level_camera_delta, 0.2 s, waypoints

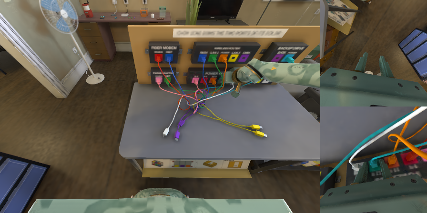R 359 402 504, 1 76 65, -100 0 2, 34. L -451 244 114, -7 98 20, -94 0 -35, 34. Base. Head 0 51. Camera 477, 0 78 63, 100 0 0

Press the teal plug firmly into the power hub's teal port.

R500500500499500500466 L500500500500499500500 B500500500 E505499
